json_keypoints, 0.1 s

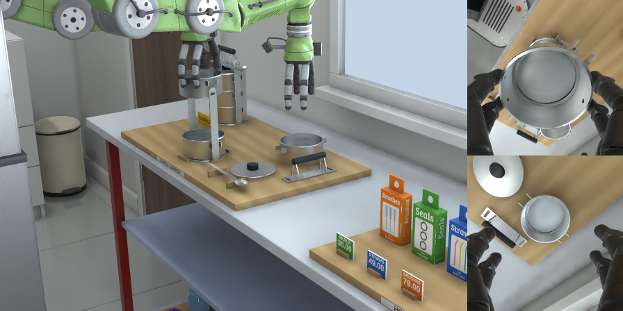R 624 -94 181, 0 0 -100, 67 74 0, 120, tips 18 -68 147, 18 68 147, -18 68 147, -18 -68 147. L 440 77 227, -1 0 -100, 79 61 0, 100, tips 19 60 148, 18 -57 148, -18 -56 147, -18 59 147. Base. Camera -409 -1628 678, 45 83 -33, 87 -49 -4
{"right": {"points": [623.7, -94.3, 301.1, 576.8, -146.1, 181.0, 671.0, -42.4, 181.2], "thumb": [18.4, -68.3, 147.0], "index": [18.4, 67.8, 146.8], "middle": [-18.4, 67.8, 146.8], "ring": [-18.4, -67.8, 146.8]}, "left": {"points": [441.1, 77.1, 346.7, 488.0, 113.9, 226.4, 392.6, 40.7, 227.0], "thumb": [18.9, 59.5, 147.9], "index": [18.4, -56.6, 147.8], "middle": [-18.4, -56.5, 147.0], "ring": [-18.4, 58.6, 147.0]}, "base": [0.0, 0.0, 0.000]}

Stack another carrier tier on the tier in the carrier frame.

{"right": {"points": [623.7, -94.2, 301.1, 576.7, -146.1, 181.0, 671.1, -42.3, 181.2], "thumb": [18.4, -68.2, 147.1], "index": [18.4, 67.6, 147.0], "middle": [-18.4, 67.6, 147.0], "ring": [-18.4, -67.6, 147.0]}, "left": {"points": [440.3, 77.3, 306.6, 481.4, 109.4, 186.5, 398.1, 45.3, 186.8], "thumb": [18.8, 54.7, 148.7], "index": [18.4, -47.0, 148.8], "middle": [-18.4, -43.5, 148.3], "ring": [-18.4, 43.6, 148.0]}}
